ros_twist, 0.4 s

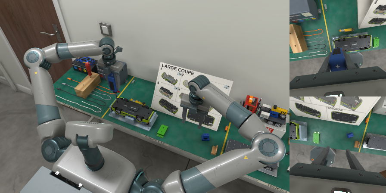R 483 -253 978, 0 0 -100, 0 -100 0, 70. L 521 218 1021, 0 0 -100, 0 -100 0, 42. Base. Camera -214 -372 1880, 61 33 -72, 44 -90 -4

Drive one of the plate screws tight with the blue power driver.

right_twist: {linear: {x: 0.000, y: 0.000, z: 0.000}, angular: {x: 0.00, y: 0.00, z: 0.00}}
right_gripper: {position: 0.070}
left_twist: {linear: {x: 0.000, y: 0.000, z: -0.002}, angular: {x: 0.00, y: 0.00, z: 0.00}}
left_gripper: {position: 0.032}
cmd_vel: {linear: {x: 0.000, y: 0.000}, angular: {z: 0.000}}
